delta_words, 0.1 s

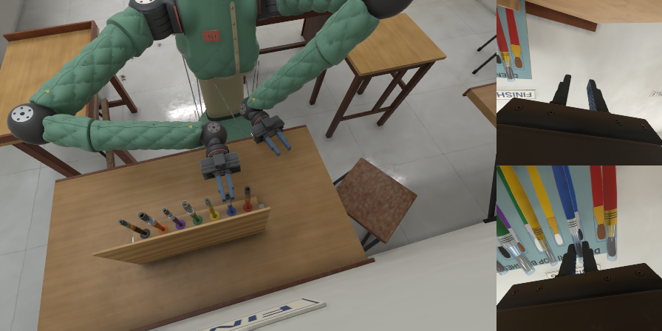R -60 620 221, 25 0 -97, 97 1 25, 13. L 112 676 405, 50 -4 -87, 87 -1 50, 32. Base. Camera 807, 0 89 45, 100 0 0

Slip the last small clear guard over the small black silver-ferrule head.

R left 1 down 8 away 1 tipright 1 close 2 L down 1 B500500500
